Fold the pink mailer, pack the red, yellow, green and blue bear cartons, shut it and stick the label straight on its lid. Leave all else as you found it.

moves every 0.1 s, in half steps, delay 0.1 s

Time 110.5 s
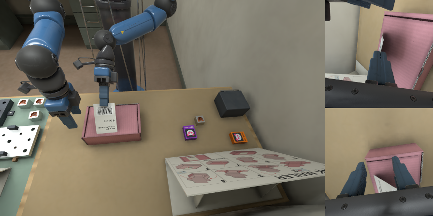C555 R433623315501599490487510599051e404571396 L456620330502561421492579561000e509573434

R544510507503500501500 L497538518
R582522512505500501500 L498540515
R594534514507500500500 L498540513
R588544515507500500500 L499538510
R564554513504500500500 L501524506
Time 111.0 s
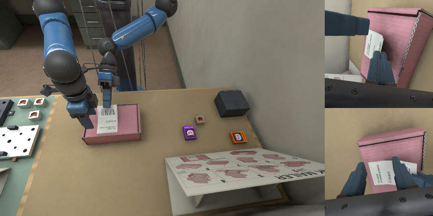C555 R448628317501600493487507599051e410569392 L455631334502561421492579561000e510573434

R537556508504500500500 L499506503500500500514
R514536503
L501504502503500501500
R500508500
hold
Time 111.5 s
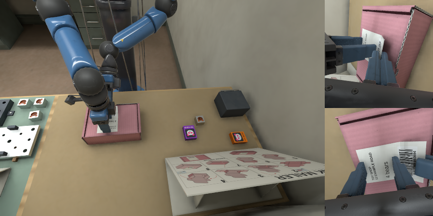C555 R457638319500600497486503599050e415567387 L455634335502561421492579560011e509573434

hold
L499496503
L500484516
R500504500 L506470529
R499494503 L532456534
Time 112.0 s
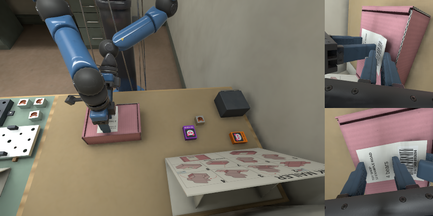C555 R457638319500600497487503599051e415567388 L455633337502561421492579561014e511573435

R499482510 L562450533
R495484535 L583460523502504496500
R491498559 L593474512507508491540
R491512547 L597482507512512488540
R494522522 L595486504514516485540
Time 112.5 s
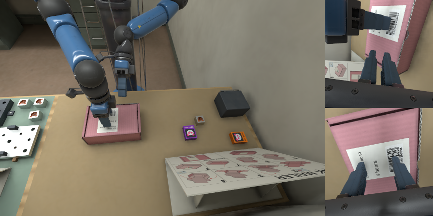C555 R457636326500600497487504599051e411570394 L473622344501564423496577564014e522569450

R498518504 L595488499515518482540
R499504498500502500519 L594490498516520484540
R489476497496508498500 L597492498516520484533
R476444498493518497500 L592492499513518483500
R456434501491522496500 L558492500509512488500
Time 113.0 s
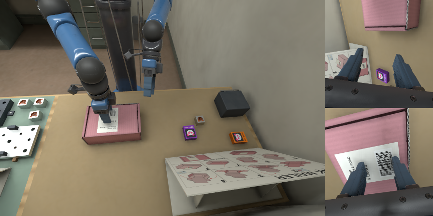C555 R455636329501600495489505599051e409571397 L499619344498574433518566573066e507567463

R437446503491522496500 L522496501
R425460503492522495500
R419468501493522497500
R419474501492522498500
R419474501491524496500 L500500500
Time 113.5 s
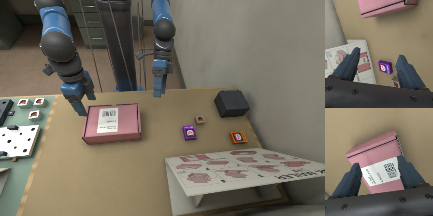C555 R438622330503599487511512599070e401573408 L507618344499577436525562574070e502567461

R419472501491524496500
R424474501492520498500
R452484501496512500500
R481494500
hold
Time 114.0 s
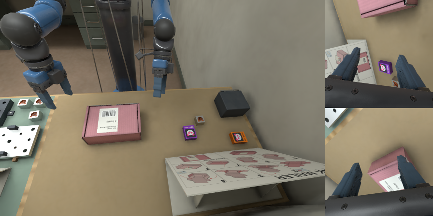C555 R418616330503598479529519594070e396573418 L507618344499577436525562574070e502567461

hold
R502500499500500500500
hold
R501500502
hold
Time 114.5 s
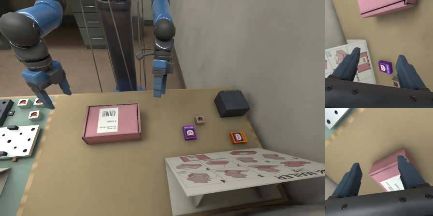C555 R418616330503598479530519594070e396573418 L507618344499577436525562574070e502567461

R500500500
hold
hold
hold
hold
